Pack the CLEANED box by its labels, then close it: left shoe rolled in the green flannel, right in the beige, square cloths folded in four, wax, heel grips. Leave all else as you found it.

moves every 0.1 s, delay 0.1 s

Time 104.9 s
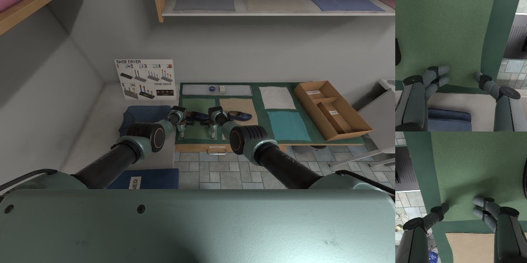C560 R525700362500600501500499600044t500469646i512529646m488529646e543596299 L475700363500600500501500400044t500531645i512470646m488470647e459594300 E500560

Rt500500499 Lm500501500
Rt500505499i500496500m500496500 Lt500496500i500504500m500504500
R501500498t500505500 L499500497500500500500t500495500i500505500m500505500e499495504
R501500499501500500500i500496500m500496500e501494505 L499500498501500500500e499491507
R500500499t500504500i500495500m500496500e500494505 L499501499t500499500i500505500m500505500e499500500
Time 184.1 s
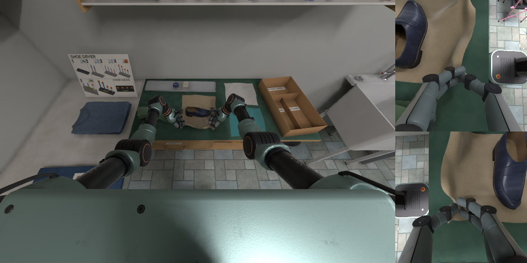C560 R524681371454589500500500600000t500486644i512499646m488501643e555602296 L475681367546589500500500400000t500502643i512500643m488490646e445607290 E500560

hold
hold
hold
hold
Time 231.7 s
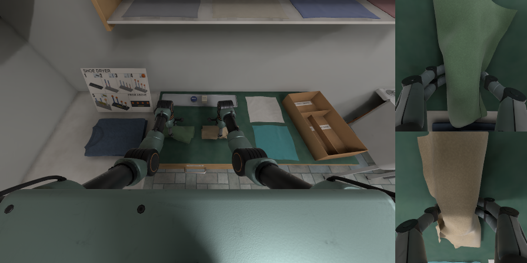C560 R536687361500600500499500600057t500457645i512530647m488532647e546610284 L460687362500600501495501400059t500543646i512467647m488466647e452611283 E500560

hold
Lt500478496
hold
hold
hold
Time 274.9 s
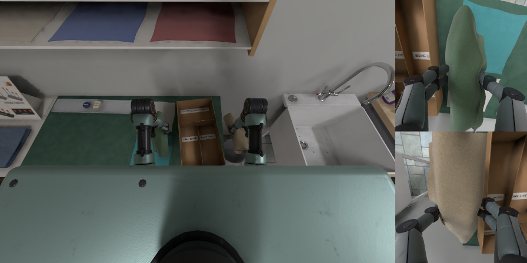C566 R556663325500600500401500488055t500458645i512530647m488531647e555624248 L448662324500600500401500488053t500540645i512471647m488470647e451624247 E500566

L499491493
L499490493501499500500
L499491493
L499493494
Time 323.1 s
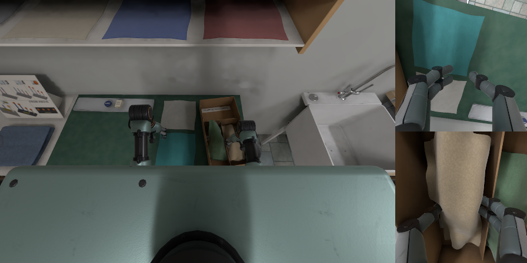C566 R559698320501600500401501484066t500456646i512540647m488540647e559625242 L446665318500600500401500485029t500524645i512477646m488477647e449625241 E500566

R499484499
R500483499
R500485498t500492498i500511497m500512497
R502484499t500501501i500474507m500475507
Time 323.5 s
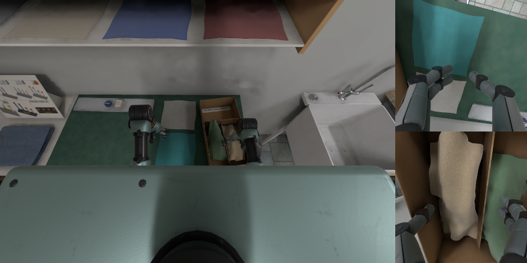C566 R559693320500600500401500484125t500439641i512581638m488581638e559625241 L446665318500600500401500485029t500524645i512477646m488477647e449625241 E500566

R502488499t500505503i500468509m500468509
Rt500507502i500472506m500471506
Rt500505502i500484502
Rt500504502i500492501
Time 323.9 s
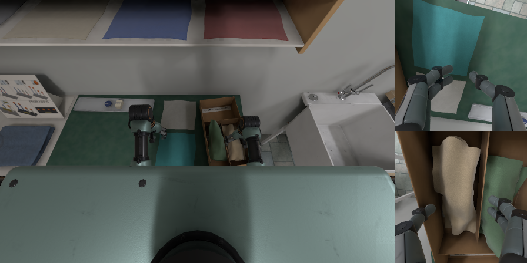C566 R559688321500600500401500484093t500444643i512554646m488554646e560625241 L446665319500600500401500485029t500524645i512477646m488477647e449625241 E500566

Rt500507501
R500499499t500507500
Rt500506500
Rt500502500
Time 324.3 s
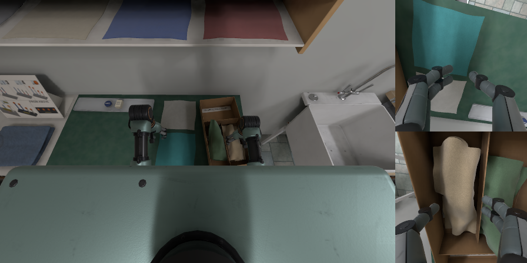C566 R559688320500600500401500484079t500451645i512546647m488547647e560625241 L446665319500600500401500485029t500524645i512477646m488477647e449625241 E500566

Rt500498501i500498500m500498500
R499496499t500502500i500497500m500496500
R499491499t500501500i500498500m500498500
R499485499t500509500i500494500m500494500
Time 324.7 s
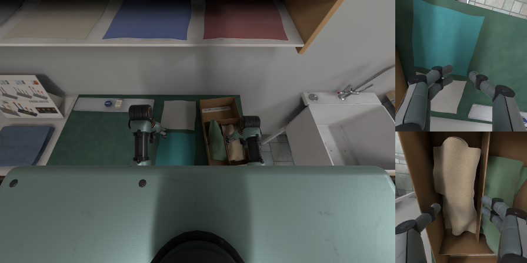C566 R559688320499600500401499484076t500452646i512545647m488545647e560625241 L446665319500600500401500485029t500524645i512477646m488477647e449625241 E500566

R499480498t500499500i500499500m500499500
R499474499t500508500i500493500m500493500
R499470499t500499500i500501500m500501500
R499469500
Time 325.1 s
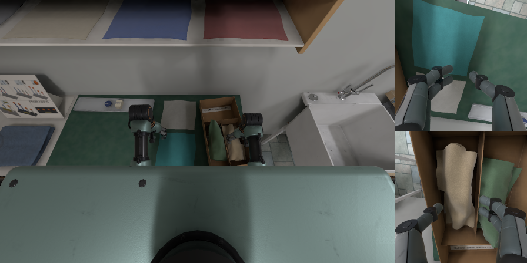C566 R559680320499600500401499484068t500456646i512541647m488541647e559625241 L446665318500600500401500485029t500524645i512477646m488477647e449625241 E500566

R499469499
R500470499
R500474499
R500481499
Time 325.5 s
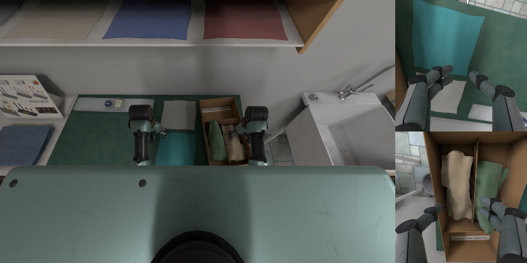C566 R559668320499600500401499484069t500456646i512542647m488542647e559625242 L446665319500600500401500485029t500524645i512477646m488477647e449625241 E500566

R499486499
R499491499
hold
hold
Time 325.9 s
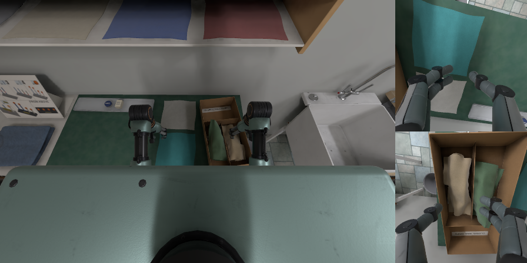C566 R558662320499600500401500484069t500456646i512542647m488542647e558625244 L446665319500600500401500485029t500524645i512477646m488477647e449625241 E500566

hold
B499502500
B493509500
B485521499
B476533498
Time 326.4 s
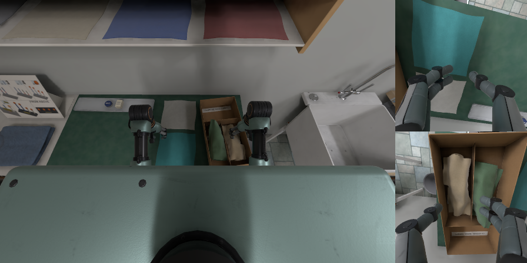C566 R558662320499600500401499484069t500456646i512542647m488542647e557625243 L446665318500600499401499485029t500524645i512477646m488477647e447625240 E500566

B470542497
B464549497
B463551497
B465548497
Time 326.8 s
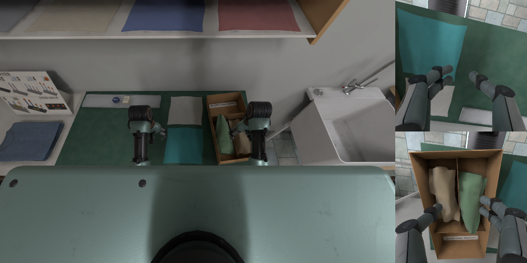C566 R558661320499600500401499484069t500456646i512542647m488542647e557625243 L446665318500600500401500485029t500524645i512477646m488477647e448625240 E500566

B469544497
B475534498
B483524499
B491512499
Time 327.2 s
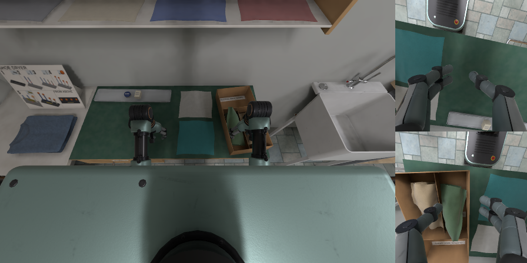C565 R559661321500600500401500484069t500456646i512542647m488542647e560625245 L447665319500600500401500485029t500524645i512477646m488477647e450625243 E500566

hold
hold
hold
hold
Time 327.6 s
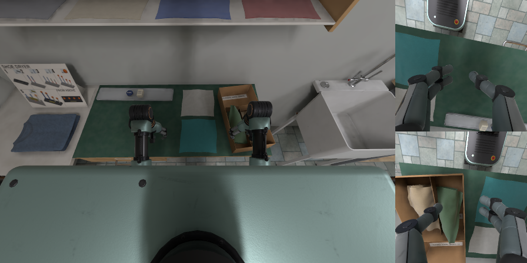C565 R559662321500600500401500484069t500456646i512542647m488542647e559625244 L447665319500600500401500485029t500524645i512477646m488477647e449625242 E500566

hold
hold
hold
hold
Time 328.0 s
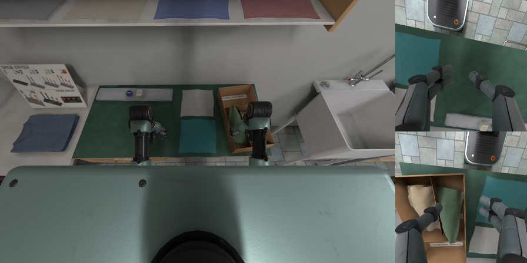C566 R559661320499600500401500484069t500456646i512542647m488542647e558625244 L446665318500600500401500485029t500524645i512477646m488477647e449625241 E500566

hold
R501501499 L501501499
R500506499e500507500 L500506499e500507500
R499515498e500516500 L499515498e500516500
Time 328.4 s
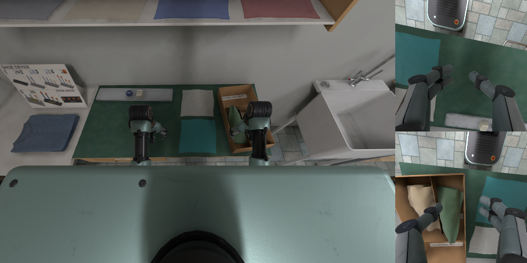C566 R558662320499600500401499484069t500456646i512542647m488542647e558625244 L446665318500600500401500485029t500524645i512477646m488477647e448625241 E500566

R499522498e500522500 L499522499e500522500
R500525499e500523500 L500525499e500523500
R500524500e500523500 L500524499e500523500
R500519499e500523501 L500519499e500523501
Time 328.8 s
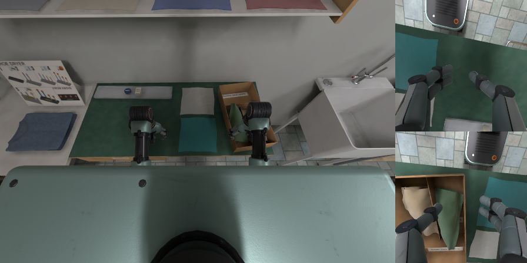C566 R558663320499600500401499484069t500456646i512542647m488542647e558625244 L446666319500600500401500485029t500524645i512477646m488477647e449625241 E500566

R500509499e500515502 L500509499e500515502
hold
hold
hold
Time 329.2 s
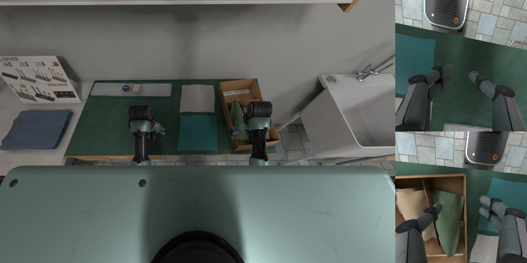C566 R558661320499600500401499484069t500456646i512542647m488542647e558625244 L446665318500600500401500485029t500524645i512477646m488477647e449625241 E500566

hold
R499500501500502500500t500502500i500498500m500498500 L501500501500498500500
R498499504499505500500t500510500i500490500m500490500 L502500504500496500500
R495499508499509501500t500512500i500488500m500488500 L504500508499493499500
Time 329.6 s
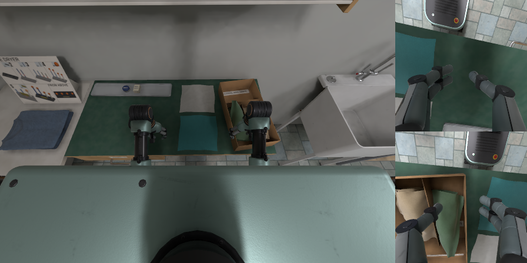C566 R558662321499600500401499486067t500457646i512542647m488542647e558625244 L446665319500600500401500483029t500524645i512477646m488477647e449625241 E500566

R494499511498512501500t500512500i500488500m500488500 L505500510499491499500
R493500513498515501500t500512500i500488500m500488500 L505500513499488499500
R492499515497517501500t500503499i500497499m500497499 L506501514499487499500
R492499514497518502500t500510497i500492498m500492498 L506501514499486499500
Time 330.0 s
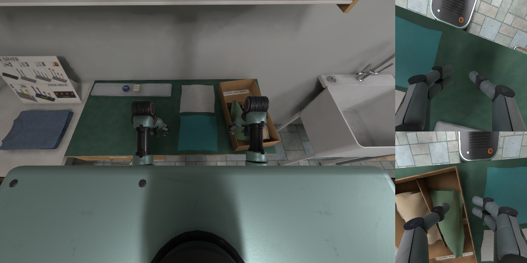C566 R556662326498600497400498504038t500472646i512527647m488527647e556624250 L448666324501600498405501469029t500524645i512477646m488477647e450624246 E500566

R491499515497518502500t500502500i500499500m500499500 L507500515499486499500
R492499515498518501500t500508498i500494499m500494499 L507500515499486499500
R491499516498518501500t500500502i500499501m500499501 L507501515499485499500
R491499516497518501500t500504499i500496499m500496499 L507501515499485499500
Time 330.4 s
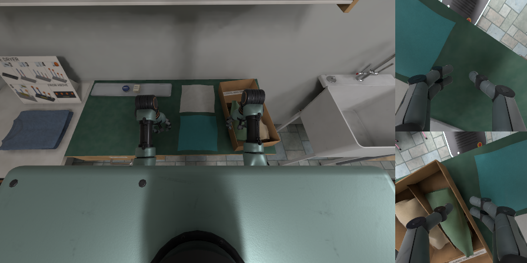C566 R552662332495600494405497530028t500478644i512523646m488523646e555623258 L451666330503600497413501451029t500524645i512477646m488477647e451623253 E500566

R491499515497518502500t500497501i500501501m500501501 L507500515499486499500
R492499515497519502500t500498501 L507500515499486498500
R492499516498519501500m500501501 L507500516499485498500
R492499516498518501500 L507501515499485499500
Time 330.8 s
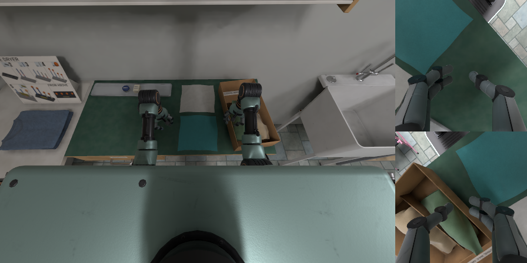C566 R548662339491599491416497554029t500476645i512523647m488523646e554621265 L454667337506600495425501434029t500524645i512477646m488477647e451622260 E500566

R491499515498518502500 L507501515499486499500
R491499515497518502500 L507500515499486499500
R491500516497518501500 L507500516499485499500
R491501516498518501500 L508502515499485499500
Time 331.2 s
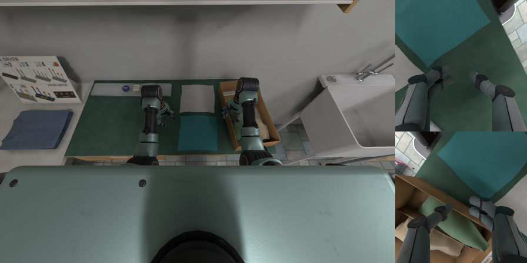C566 R545662346487599490433498574030t500476646i512523647m488523647e554618272 L457667343508600495441501420029t500524645i512477646m488477647e451620266 E500566

R490503515499518501500 L509504515499486499500
R487507514499518500500 L512506516500485500500
R485511514500519498500 L515508516500484500500
R483516514500518497500 L517512516500484501500
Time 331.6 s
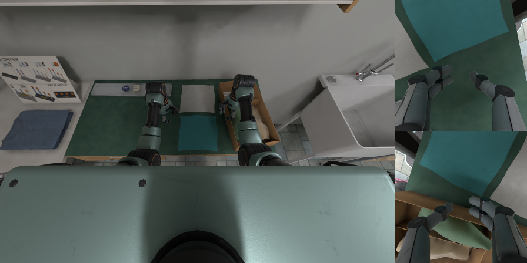C566 R540664352484598491454500589030t500476646i512523647m488523647e552615277 L462670350510599495459500409029t500524645i512477646m488477647e453617272 E500566

R482519514501518496500 L518514517501485501500
R480521513502518496500 L520516518501484501500
R481522513502518496500 L520516517501484502500
R482522512502516495500 L519516515501486502500
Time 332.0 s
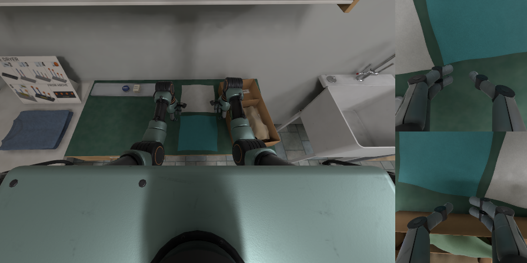C566 R532673358488599496479501598030t500476646i512523647m488523647e547613281 L469676358509600498481499402029t500524645i512477646m488477647e456613279 E500566

R484521511502514495500 L517515513501488502500
R486520507502511495500 L514514511501490503500
R490518505501508495500 L511513507501492504500
R494514502501504496500 L506511503501496504500
